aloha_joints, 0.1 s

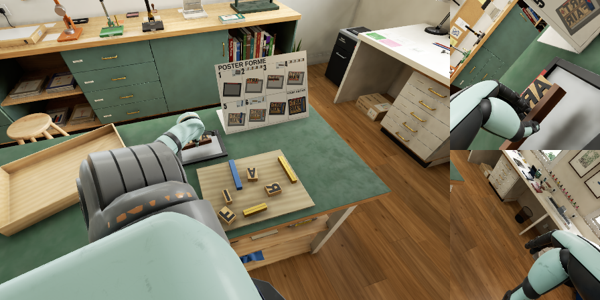R joints 25 33 -10 133 81 -140 89, 413 -224 1061, 0 0 -100, 100 0 0, 81, tips 13 -10 103, 18 89 104, 3 90 105. L joints -18 40 28 89 36 -77 78, 227 685 850, 0 1 -100, -24 -97 -1, 7, tips 13 -29 104, 17 -49 105, 3 -48 106. Torso joints 345. Base. Head 61 46. Camera 48 72 1476, 31 61 -73, 88 -48 -3
[-0.320, 0.696, 0.493, 1.552, 0.631, -1.346, 1.353, 0.09, 0.013, -0.029, 0.104, 0.017, -0.049, 0.105, 0.003, -0.048, 0.106, 0.431, 0.573, -0.169, 2.320, 1.407, -2.445, 1.557, 1.00, 0.013, -0.010, 0.103, 0.018, 0.089, 0.104, 0.003, 0.090, 0.105, 0.345, 0.000, 0.000, 0.000, 1.070, 0.806]

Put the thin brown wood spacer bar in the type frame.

[-0.341, 0.689, 0.460, 1.544, 0.572, -1.249, 1.308, 0.00, 0.014, -0.040, 0.101, 0.017, -0.042, 0.103, 0.003, -0.044, 0.104, 0.431, 0.573, -0.169, 2.320, 1.407, -2.445, 1.557, 1.00, 0.013, -0.010, 0.103, 0.018, 0.089, 0.104, 0.003, 0.090, 0.105, 0.345, 0.000, 0.000, 0.000, 1.070, 0.806]
